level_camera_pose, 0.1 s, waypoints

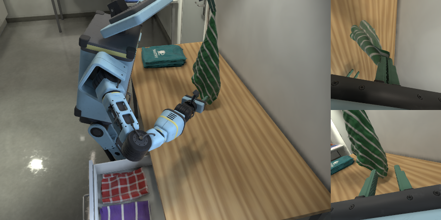R 191 847 1129, 52 18 83, 85 0 -53, 39. L 252 506 1432, 37 93 -2, 93 -37 -4, 2. Base. Camera 1893, 0 64 77, 100 0 0
R548712532552518583585500447039 L563627608537593498593463496002 B500500500

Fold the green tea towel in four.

R548712532552519583585500447039 L563627608537593498593463496000 B500500501
